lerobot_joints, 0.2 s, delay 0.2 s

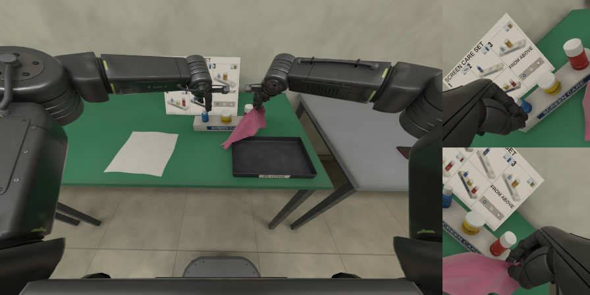R joints 110 35 -110 91 72 -60 63, 633 -144 199, 3 0 -100, 100 0 3, 0, tips 12 37 102, 21 45 105, 5 50 103, -8 36 47, -18 35 43. L joints 110 21 -111 85 -107 61 -108, 633 49 196, 3 0 -100, -100 0 -3, 0, tips 11 -36 105, 20 -41 105, 6 -45 105, -8 -35 52, -18 -34 48. Torso joints 667. Base. Head 0 49. Camera 134 -3 535, 66 0 -75, 0 -100 0
{"right_j1.pos": 109.6, "right_j2.pos": 35.0, "right_j3.pos": -109.8, "right_j4.pos": 90.6, "right_j5.pos": 71.6, "right_j6.pos": -60.3, "right_j7.pos": 63.3, "right_grip.pos": 0, "right_thumb_x.pos": 12.0, "right_thumb_y.pos": 36.8, "right_thumb_z.pos": 101.7, "right_index_x.pos": 20.6, "right_index_y.pos": 45.3, "right_index_z.pos": 105.3, "right_middle_x.pos": 4.5, "right_middle_y.pos": 50.1, "right_middle_z.pos": 102.5, "right_ring_x.pos": -8.4, "right_ring_y.pos": 35.7, "right_ring_z.pos": 47.3, "right_little_x.pos": -18.1, "right_little_y.pos": 34.8, "right_little_z.pos": 42.8, "left_j1.pos": 110.1, "left_j2.pos": 20.8, "left_j3.pos": -111.3, "left_j4.pos": 84.8, "left_j5.pos": -107.3, "left_j6.pos": 61.5, "left_j7.pos": -108.3, "left_grip.pos": 0, "left_thumb_x.pos": 11.3, "left_thumb_y.pos": -36.3, "left_thumb_z.pos": 104.6, "left_index_x.pos": 19.9, "left_index_y.pos": -40.9, "left_index_z.pos": 105.2, "left_middle_x.pos": 5.6, "left_middle_y.pos": -44.6, "left_middle_z.pos": 105.2, "left_ring_x.pos": -8.0, "left_ring_y.pos": -34.7, "left_ring_z.pos": 52.4, "left_little_x.pos": -18.3, "left_little_y.pos": -33.6, "left_little_z.pos": 47.5, "t1.pos": 667.4, "forward.pos": 0.0, "left.pos": 0.0, "turn_left.pos": 0.0, "pan.pos": 0.0, "tilt.pos": 48.6}

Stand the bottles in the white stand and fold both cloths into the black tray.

{"right_j1.pos": 109.6, "right_j2.pos": 34.7, "right_j3.pos": -109.8, "right_j4.pos": 90.4, "right_j5.pos": 71.6, "right_j6.pos": -60.4, "right_j7.pos": 63.4, "right_grip.pos": 0, "right_thumb_x.pos": 14.0, "right_thumb_y.pos": 45.8, "right_thumb_z.pos": 97.9, "right_index_x.pos": 17.8, "right_index_y.pos": 35.4, "right_index_z.pos": 101.2, "right_middle_x.pos": 4.5, "right_middle_y.pos": 48.5, "right_middle_z.pos": 101.9, "right_ring_x.pos": -8.9, "right_ring_y.pos": 35.1, "right_ring_z.pos": 47.0, "right_little_x.pos": -17.8, "right_little_y.pos": 34.8, "right_little_z.pos": 42.7, "left_j1.pos": 110.1, "left_j2.pos": 21.1, "left_j3.pos": -111.3, "left_j4.pos": 84.9, "left_j5.pos": -107.3, "left_j6.pos": 61.3, "left_j7.pos": -108.4, "left_grip.pos": 0, "left_thumb_x.pos": 12.2, "left_thumb_y.pos": -39.7, "left_thumb_z.pos": 103.5, "left_index_x.pos": 20.2, "left_index_y.pos": -40.5, "left_index_z.pos": 104.8, "left_middle_x.pos": 5.5, "left_middle_y.pos": -43.2, "left_middle_z.pos": 104.5, "left_ring_x.pos": -8.0, "left_ring_y.pos": -34.3, "left_ring_z.pos": 51.7, "left_little_x.pos": -17.9, "left_little_y.pos": -33.6, "left_little_z.pos": 47.0, "t1.pos": 667.4, "forward.pos": -6.1, "left.pos": -66.9, "turn_left.pos": -1.0, "pan.pos": 0.0, "tilt.pos": 48.6}
